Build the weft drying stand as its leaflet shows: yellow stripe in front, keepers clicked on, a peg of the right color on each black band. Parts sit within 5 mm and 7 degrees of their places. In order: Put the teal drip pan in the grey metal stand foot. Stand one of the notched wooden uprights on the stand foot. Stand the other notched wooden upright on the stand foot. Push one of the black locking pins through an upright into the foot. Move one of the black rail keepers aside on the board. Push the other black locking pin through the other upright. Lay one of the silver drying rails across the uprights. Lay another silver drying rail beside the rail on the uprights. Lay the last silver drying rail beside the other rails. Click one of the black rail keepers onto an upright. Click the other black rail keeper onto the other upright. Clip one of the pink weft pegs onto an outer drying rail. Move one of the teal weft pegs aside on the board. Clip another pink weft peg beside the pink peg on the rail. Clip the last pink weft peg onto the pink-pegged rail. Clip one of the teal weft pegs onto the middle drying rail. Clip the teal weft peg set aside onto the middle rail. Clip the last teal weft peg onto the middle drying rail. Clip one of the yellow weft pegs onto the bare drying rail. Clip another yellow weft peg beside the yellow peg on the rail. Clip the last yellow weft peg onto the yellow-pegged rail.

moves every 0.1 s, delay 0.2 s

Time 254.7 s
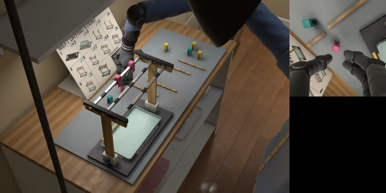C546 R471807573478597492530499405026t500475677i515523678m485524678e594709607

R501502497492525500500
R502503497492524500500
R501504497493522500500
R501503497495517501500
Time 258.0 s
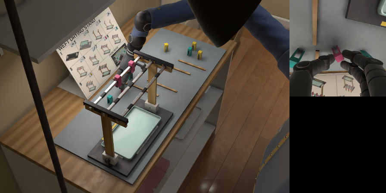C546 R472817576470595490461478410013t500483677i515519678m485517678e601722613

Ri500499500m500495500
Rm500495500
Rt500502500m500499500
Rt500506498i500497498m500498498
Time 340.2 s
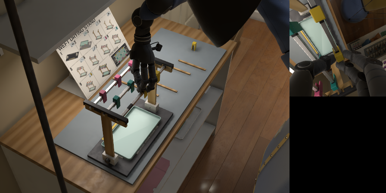C546 R496748499498596472551477417006t500485677i515520678m485506677e593659582

Rt500496500i500503500m500505501
Rt500492500i500508499m500517501
Ri500508499m500520501
Rm500520501
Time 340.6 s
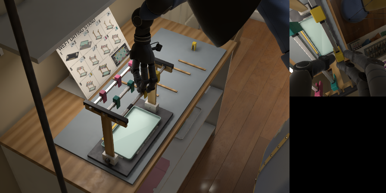C546 R496748499498596472551477417013t500481677i515524679m485509677e593659582

Ri500501500m500508501
Ri500496501m500499501
Ri500493500
Rm500496500
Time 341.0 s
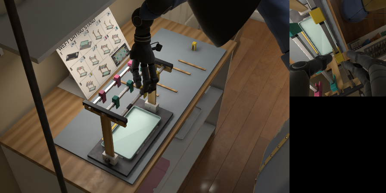C546 R496748499498596472551477418032t500475677i515530678m485528678e593659582

hold
Ri500499500
hold
hold
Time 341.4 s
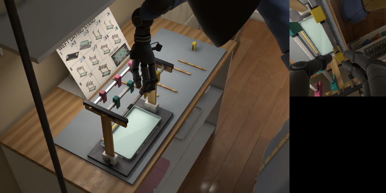C546 R496748499498596472551477418026t500475677i515524678m485524678e593659582

hold
R501500498
hold
hold
hold
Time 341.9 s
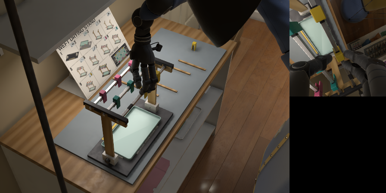C546 R497749499498596472551477418026t500475677i515524678m485524678e593659582

R501488498
R501478500
R507475512503500505500
R514479527506499509500e536488512
R523483543507499510500e548492520
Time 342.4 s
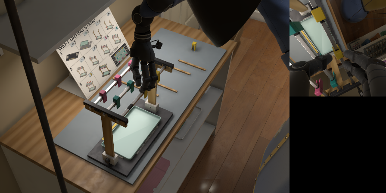C546 R497743500497596472552477417026t500475677i515524678m485524678e597656582

R527488553507500509500e553499526
R527494559506500508500e555508529
R527498559505499507500e554513528
R527502559505499506500e552518528
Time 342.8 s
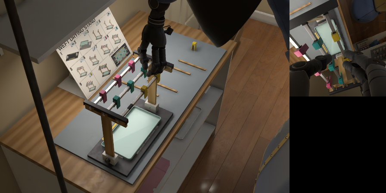C546 R506737520483597481554493416026t500475677i515524678m485524678e619655592

R527505556504500505500e549521526
R527509557504500504500e548525525
R527512557503500504500e546529524
R526514557502500503500e545531522
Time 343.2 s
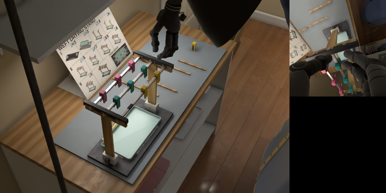C546 R516738542475596485555501417026t500475677i515524678m485524678e636661601

R526517557502500502500e542533520
R526520557e539535518
R526522557501500501500e536535515
R525524555e534535513
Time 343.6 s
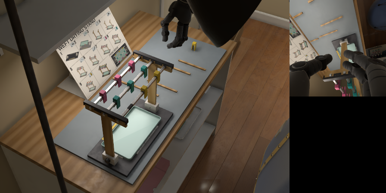C546 R527745567470595487555506417026t500475677i515524678m485524678e656674610

R525526555e531536512
R523528554500500499500e525533510
R523530554499500498500e522531508
R522532553499500498500e519528506
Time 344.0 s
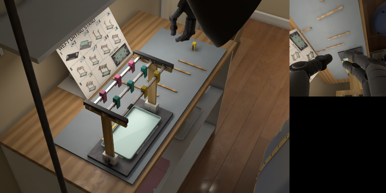C546 R538755591469594487556507417026t500475677i515524678m485524678e671689616

R522533552499500498500e515526505
R522534551498500497500e511523505
R522536550498500496500e506519504
R522537550498500496500e501513503
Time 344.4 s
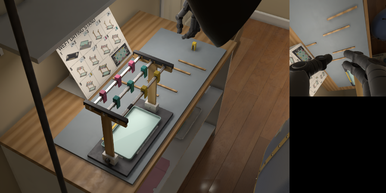C546 R549771617472594483556503417026t500475677i515524678m485524678e681703619

R522538548497500495500
R522538547497501495500
R522540546497501494500
R521540542497500493500e474497503
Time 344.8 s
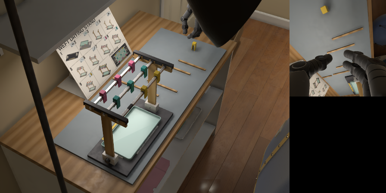C546 R557786636476595479557496418026t500475677i515524678m485524678e681707620

R518539536497499492500
R512532524498499492500
R507524512498500493500
R503512504499500495500
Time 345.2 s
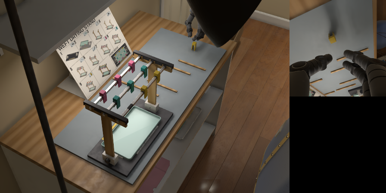C546 R566804654486595472556485419026t500475677i515524678m485524678e672707621

hold
R500497498501500500500
hold
hold
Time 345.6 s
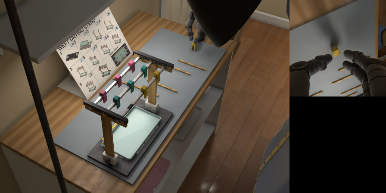C546 R569811658493595469555478420026t500475677i515524678m485524678e664706622

hold
hold
R500507499500502500500
R500514499501504500500
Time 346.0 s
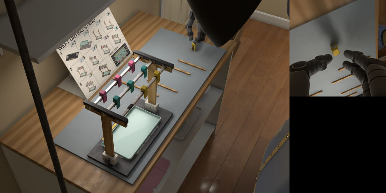C546 R568811658492595470555479419026t500475677i515524678m485524678e664706622

R501516499
R500511499
R500505499500501501500
hold
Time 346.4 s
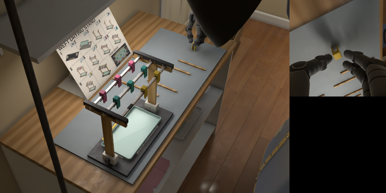C546 R568817658492595471553479417026t500475677i515524678m485524678e664709622

R501498498500500500500
hold
Rt500504500i500496500m500496500
Rt500505500i500495500m500495500
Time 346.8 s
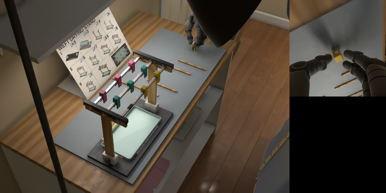C546 R568818658491595471552479417026t500475677i515524678m485524678e665710622

Rt500505500i500495500m500495500
Rt500505500i500495500m500495500
Rt500505500i500495500m500495500
Rt500501500i500499500m500495500
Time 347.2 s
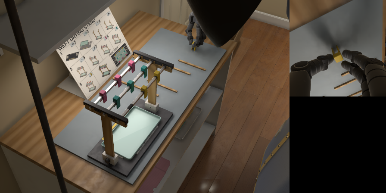C546 R568818658491595471552479417017t500480677i515519678m485519678e665710622

Rm500495500
Rm500495500
Rm500495500
Rm500495500
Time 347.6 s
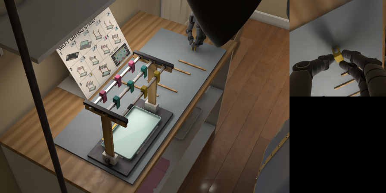C546 R568818658491595471552479417013t500481677i515519679m485514678e665710622

Rt500503499i500497499m500499499
Rt500507497i500494498m500497498
Rt500511496i500491497m500495497
Rt500511496i500491497
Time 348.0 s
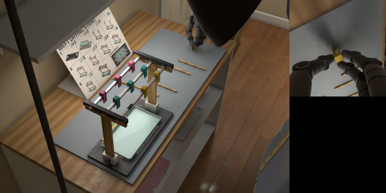C546 R568818658491595471552479417010t500481677i515518678m485509678e665710622

Ri500490496m500496498
Ri500489497
Ri500489496
hold
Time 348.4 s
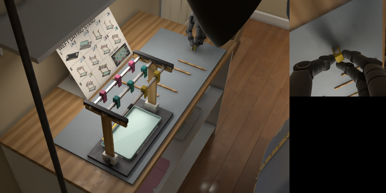C546 R568818658491595471552479417006t500484676i515518678m485506676e665710622

Rt500507498i500490497m500499500
R500497498t500505498i500491497
R500489498501498502500
R499479495503495504500m500499500
